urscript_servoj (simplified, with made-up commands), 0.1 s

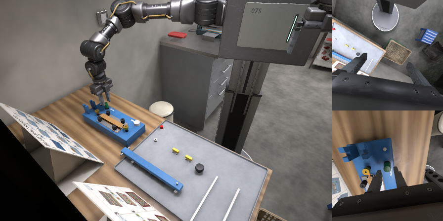R joints 84 88 -115 76 -59 7 4, 302 -724 107, 0 0 -100, -97 24 0, 33. L joints 137 20 -88 139 -64 41 -140, 296 112 466, 0 0 -100, 0 100 0, 110. Torso joints 888. Camera 991 -151 714, -73 -24 -64, -30 95 -2
right: servoj([1.4586, 1.5286, -1.9999, 1.3283, -1.0377, 0.1218, 0.0750])
right: rq_move(179)
left: servoj([2.3856, 0.3563, -1.5322, 2.4313, -1.1104, 0.7166, -2.4457])
left: rq_move(0)
set_torso([0.888])

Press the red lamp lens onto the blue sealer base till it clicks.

right: servoj([1.4745, 1.5663, -1.9602, 1.5258, -1.0820, 0.0225, 0.2238])
left: servoj([2.3852, 0.3577, -1.5330, 2.4312, -1.1110, 0.7163, -2.4477])
